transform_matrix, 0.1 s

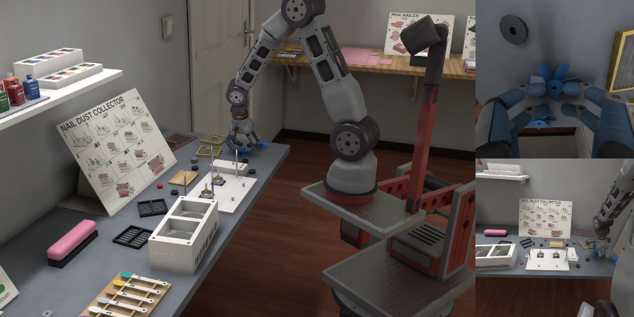R 416 -439 793, -21 -14 -97, 54 -84 0, 23, tips 18 -20 131, 18 19 131, -18 17 131, -18 -16 131. Base. Camera 1489 954 1530, -55 -73 -40, -80 60 0
matrix: 0.814 0.541 -0.212 0.416 0.523 -0.841 -0.137 -0.439 -0.252 0.000 -0.968 0.793; gripper: 0.023; thumb: 0.018 -0.020 0.131; index: 0.018 0.019 0.131; middle: -0.018 0.017 0.131; ring: -0.018 -0.016 0.131
base: 0.000 0.000 0.000

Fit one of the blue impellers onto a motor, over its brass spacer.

matrix: 0.814 0.541 -0.213 0.416 0.523 -0.841 -0.136 -0.439 -0.253 -0.001 -0.967 0.792; gripper: 0.026; thumb: 0.018 -0.023 0.131; middle: -0.018 0.011 0.131; ring: -0.018 -0.010 0.131
